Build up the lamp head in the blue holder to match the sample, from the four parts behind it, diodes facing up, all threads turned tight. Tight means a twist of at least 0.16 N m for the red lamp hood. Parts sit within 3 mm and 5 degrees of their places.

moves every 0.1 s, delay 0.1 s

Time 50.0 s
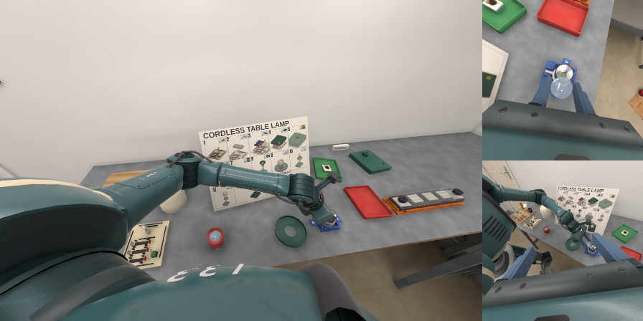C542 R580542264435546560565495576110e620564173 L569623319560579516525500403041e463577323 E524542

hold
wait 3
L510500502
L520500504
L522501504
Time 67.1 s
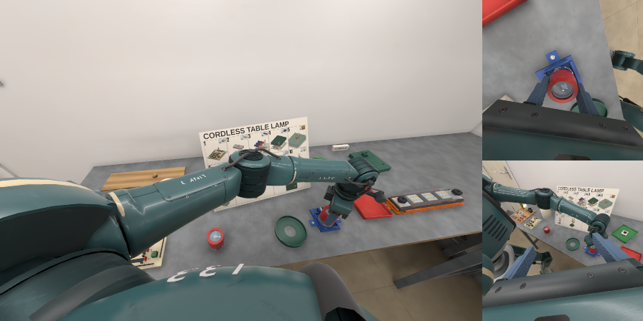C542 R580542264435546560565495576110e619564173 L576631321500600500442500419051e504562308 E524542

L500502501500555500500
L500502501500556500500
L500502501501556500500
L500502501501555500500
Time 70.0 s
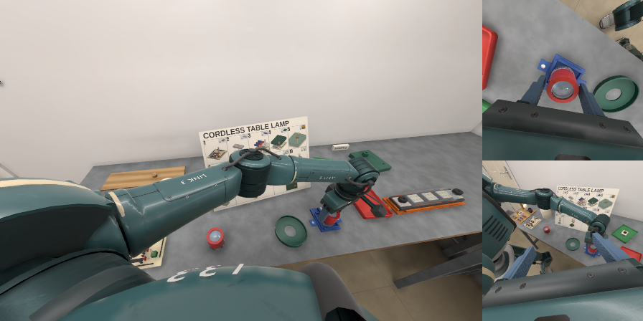C542 R580542264434546560565495576110e620564173 L576631322500600500414500450063e504562308 E524542

L500501500500447499500
L500501501499446500500
L500500500499446500500
L500500500500446500500
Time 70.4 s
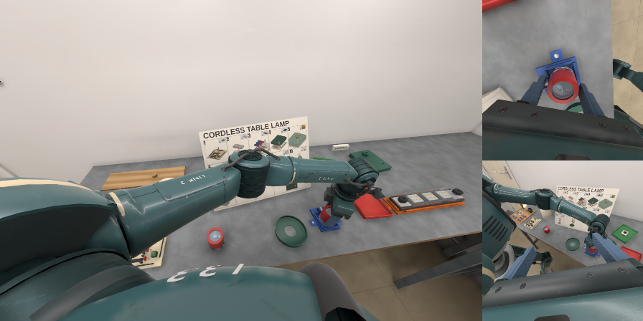C542 R580542264435546560565495576110e620564173 L576631321500600500474500404063e504563308 E524542

L500500500500446500500
L500500500500446500500e500505498
L500500500500446500500
L500500500500446500500
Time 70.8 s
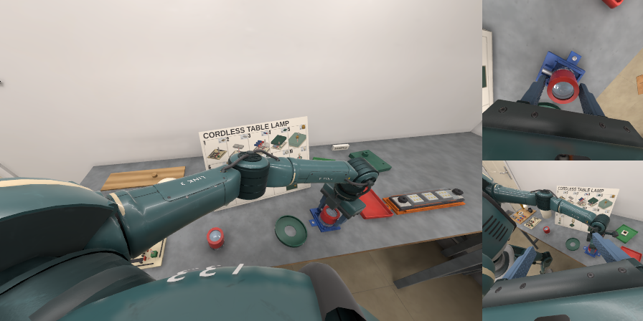C542 R580542264434546560565495576110e620564173 L576631321500600500549500413063e503564307 E524542

L500500500500447500500
L500500500500447500500
L500500500499446500500
L500500500499446500500
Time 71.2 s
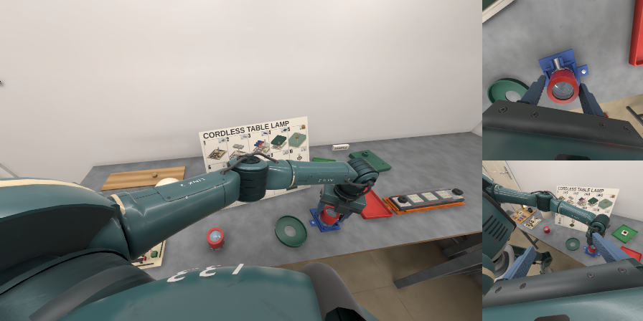C542 R580542264434546560565495576110e620564173 L576631321500600500596500472063e503565307 E524542

L500500500500446500500
L500500499500446500500
L500500500500446500500
L499501500500446500500
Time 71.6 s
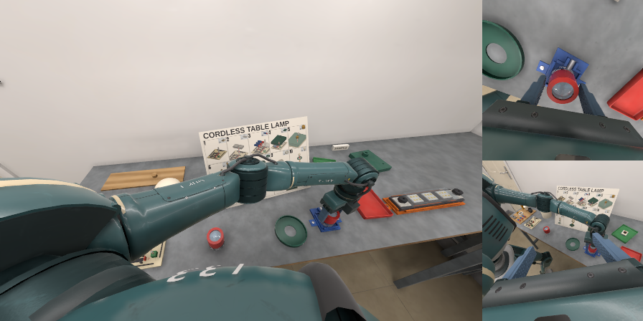C542 R580542264434546560565495576110e620564173 L576631321500600500588499548063e503567306 E524542

L500500500500447500500
L500500500499447500500e501506496
L500500500499458500500
L500501500500478500500
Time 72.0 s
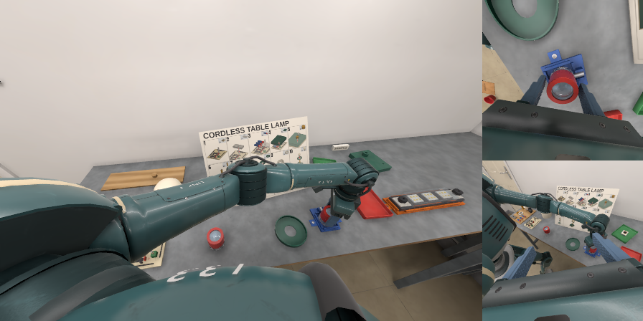C542 R580542264434546560565495576110e620564173 L576631321500600500529500596063e503568305 E524542

L500500500
hold
hold
L500500500500500500485
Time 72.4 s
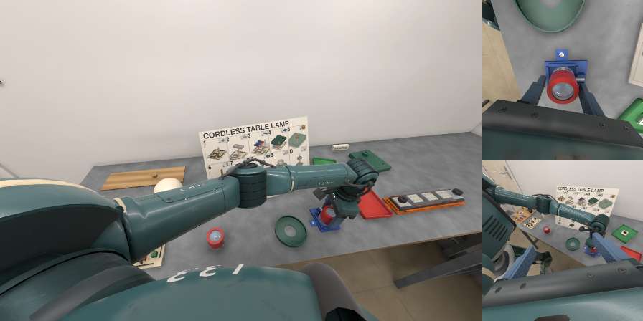C542 R580542264434546560565495576110e620564173 L576631321500600500509499600063e503569305 E524542

hold
hold
hold
L500500500500513500500
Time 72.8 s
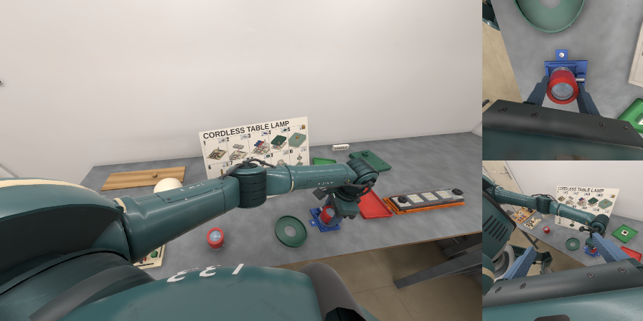C542 R580542264434546560565495576110e620564173 L576631321500600500509499600051e503569305 E524542

L500500500500535500500
L500500500500551500495
L500500500500557500500
L500500500500558500500
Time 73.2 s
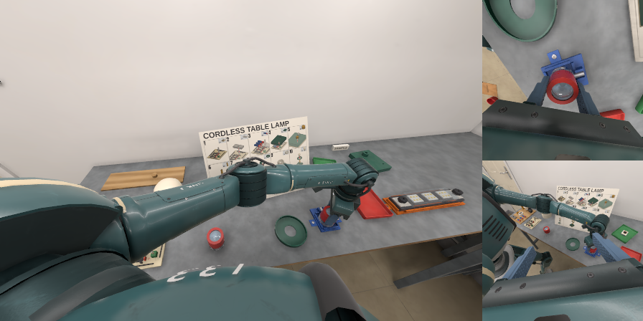C542 R580542264434546560565495576110e620564173 L576631321500600500550500587051e503568306 E524542

L500500500500557500500
L500500500501557500500
L500500500501558500500
L500500500500558500500
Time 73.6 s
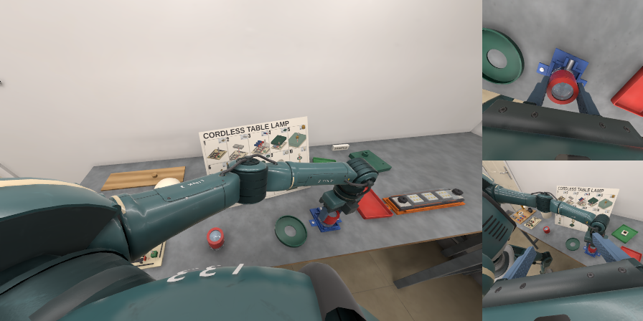C542 R580542264434546560565495576110e620564173 L576631321500600500598500522051e503566306 E524542

L500500500500557500500
L500500500501557500500
L500500500501558500500
L500500501500558500500
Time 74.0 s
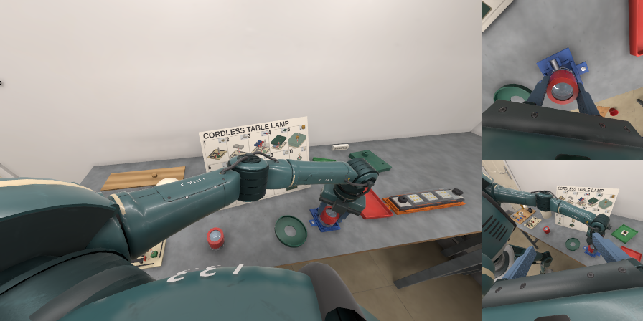C542 R580542264434546560565495576110e620564173 L576631321500600500582500443051e503565307 E524542

L500500501500557500500
L500500501500557500500
L500500500500558500500
L500500500501558500500
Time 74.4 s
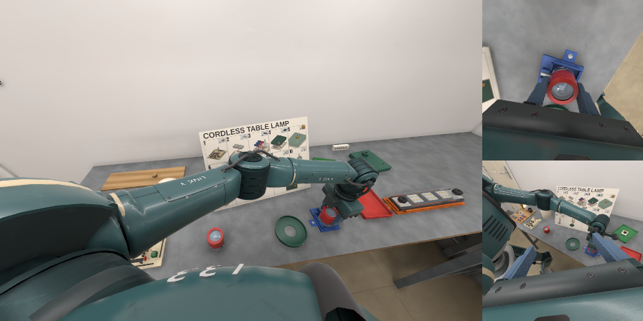C542 R580542264435546560565495576110e620564173 L576631321500600500513500401051e504563307 E524542

L500500500501557500500
L500500500500557500500
L500500500500558500500
L500500500500558500500
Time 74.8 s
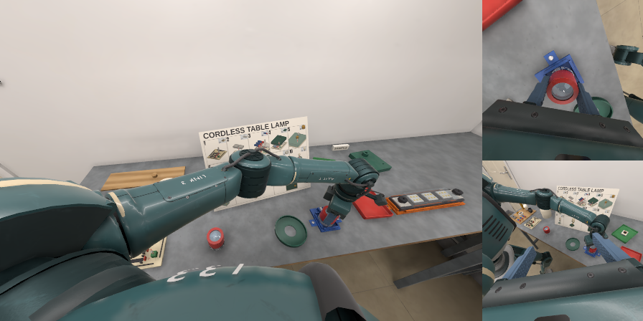C542 R580542264434546560565495576110e620564173 L576632321500600500435500424051e504562308 E524542

L500500500500557500500
L501500500500557500500e500502499
L501500500500558500500
L500500500500558500500
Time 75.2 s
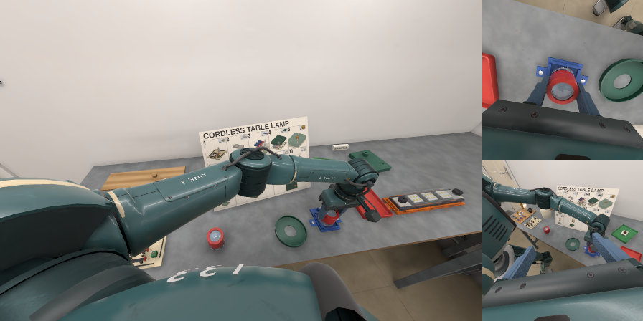C542 R580542264434546560565495576110e620564173 L576631321500600500400500496051e504562308 E524542

L500500500500558500500
L500500500500557500500
L501500500500557500500
L501500500500545500500
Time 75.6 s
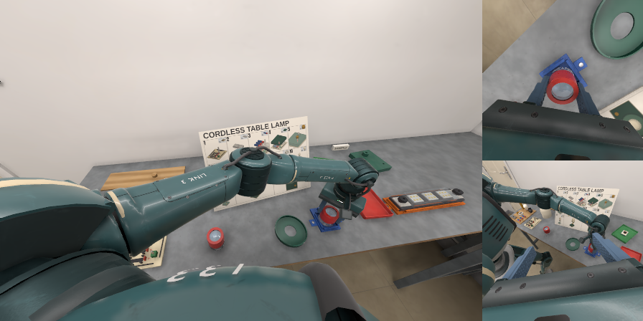C542 R580542264435546560565495576110e620564173 L576631321500600500430500572051e504561308 E524542

L500499500500523500500
hold
hold
hold
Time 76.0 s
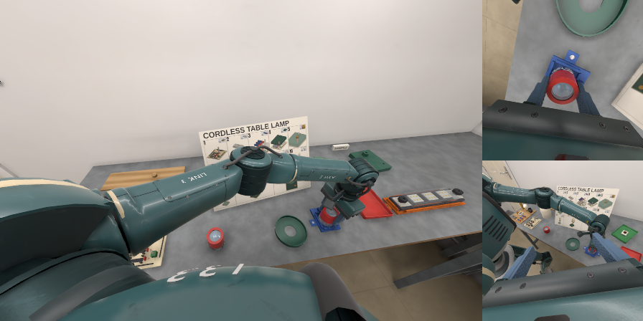C542 R580542264434546560565495576110e620564173 L576631321500600500465500594051e504561308 E524542

L500500500500500500512
hold
hold
hold
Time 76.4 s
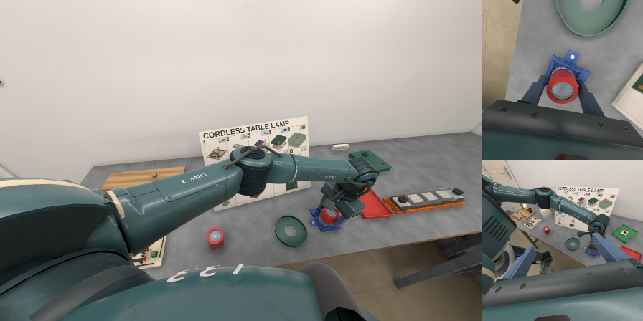C542 R580542264434546560565495576110e620564173 L576631321500600500465500593063e504561308 E524542

L500500500500488500500
L500500500500466500500
L500500500500449500500
L500500500500443500500
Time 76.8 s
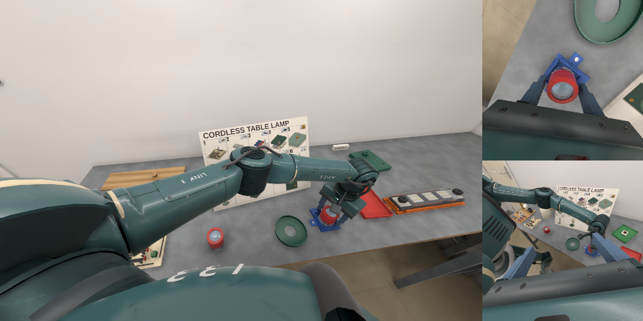C542 R580542264434546560565495576110e620564173 L576631321500600500437500578063e504561308 E524542

L500500500500443500500
L500500500500443500500
L500500500500443499500
L500500500500442499500
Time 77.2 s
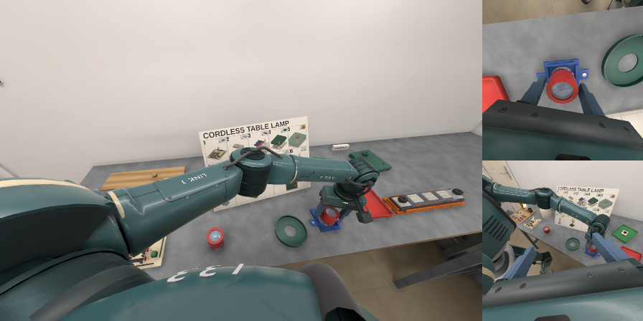C542 R580542264434546560565495576110e620564173 L576631321500600500400500506063e504561308 E524542

L500500500499442500500
L500500500499442500500
L500500500500443500500e499505499
L500500500500443500500
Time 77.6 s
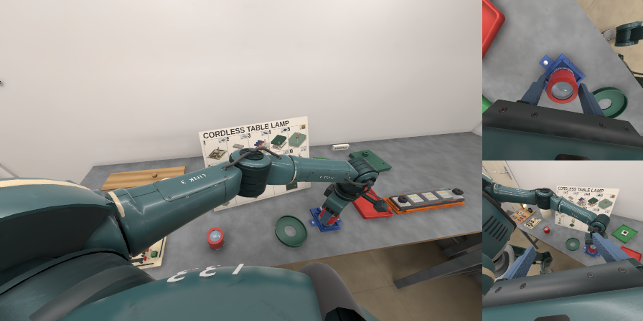C542 R580542264434546560565495576110e620564173 L576631321500600500428500430063e504562308 E524542

L500501500500443500500
L500500500500443500500
L500500500500443500500
L500500500500442500500
